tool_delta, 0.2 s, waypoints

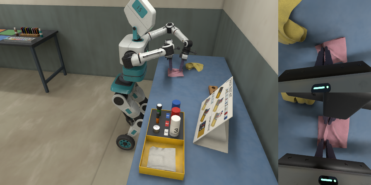R 299 858 1645, 15 99 -7, -21 -4 -98, 11. L 387 857 1626, -16 99 0, -21 -3 -98, 5. Base. Camera 888, -1 57 82, 100 1 0

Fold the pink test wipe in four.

R499499500502499499495 L499499501501500499499 B500500500
